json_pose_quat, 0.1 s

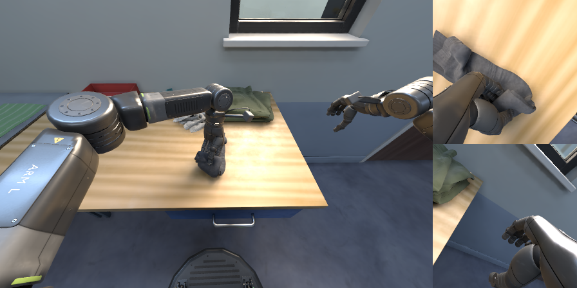R 562 -459 923, 17 -3 -98, 97 -17 18, 63, tips 15 8 124, 21 86 125, 4 86 125, -12 86 122, -28 88 110. L 448 5 837, -74 35 -58, -52 24 82, 5, tips 17 -41 123, 23 -60 125, 4 -61 125, -12 -55 122, -28 -56 109. Base. Head -2 39. Camera 157 -6 1265, 66 -3 -75, -4 -100 0
{"right": {"position": [0.562, -0.459, 0.923], "rotation": [0.068, 0.762, 0.641, 0.057], "gripper": 0.063, "thumb": [0.015, 0.008, 0.124], "index": [0.021, 0.086, 0.125], "middle": [0.004, 0.086, 0.125], "ring": [-0.012, 0.086, 0.122], "little": [-0.028, 0.088, 0.110]}, "left": {"position": [0.448, 0.005, 0.837], "rotation": [0.246, 0.477, -0.749, -0.389], "gripper": 0.005, "thumb": [0.017, -0.041, 0.123], "index": [0.023, -0.060, 0.125], "middle": [0.004, -0.061, 0.125], "ring": [-0.012, -0.055, 0.122], "little": [-0.028, -0.056, 0.109]}, "base": [0.000, 0.000, 0.000], "head": [-0.036, 0.689]}

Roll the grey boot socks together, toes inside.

{"left": {"position": [0.448, 0.004, 0.838], "rotation": [0.236, 0.486, -0.755, -0.371], "gripper": 0.000, "thumb": [0.019, -0.066, 0.111], "index": [0.020, -0.043, 0.118], "middle": [0.004, -0.052, 0.122], "ring": [-0.013, -0.054, 0.122]}, "head": [-0.033, 0.688]}
